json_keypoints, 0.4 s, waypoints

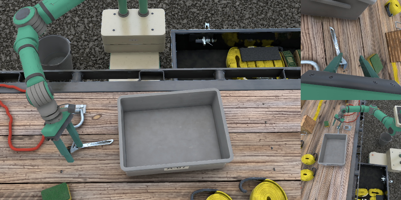R 772 -174 473, 45 29 -85, 89 -27 38, 70. Camera 1189 126 1675, -47 -1 -88, 1 100 -1
{"arm": {"points": [718.1, -208.3, 574.2, 732.3, -161.6, 455.7, 811.8, -185.5, 489.8]}}

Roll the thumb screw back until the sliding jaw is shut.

{"arm": {"points": [715.8, -219.7, 574.5, 730.2, -173.1, 456.0, 809.7, -197.1, 490.3]}}
